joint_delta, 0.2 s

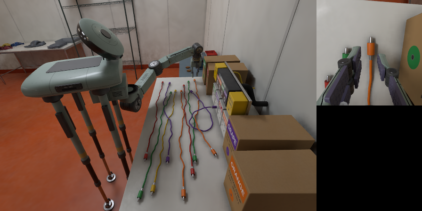R joints -57 107 85 53 -89 -101 -73, 799 363 77, 4 21 -98, 98 -21 0, 28. Torso joints 542. Base. Camera 302 -917 682, 9 82 -56, 98 -16 -8

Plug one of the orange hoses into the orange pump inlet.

R499500500505501502498500 B500500500
